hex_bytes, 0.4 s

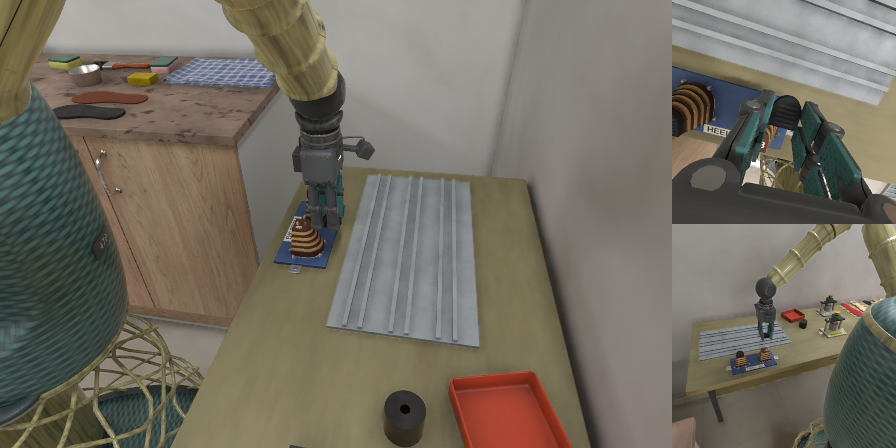R -34 480 654, 2 100 -1, -21 0 -98, 30. Base. Camera 591, -2 61 79, 100 4 0

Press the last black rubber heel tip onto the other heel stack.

5C46FE81D800800800CBE800800800
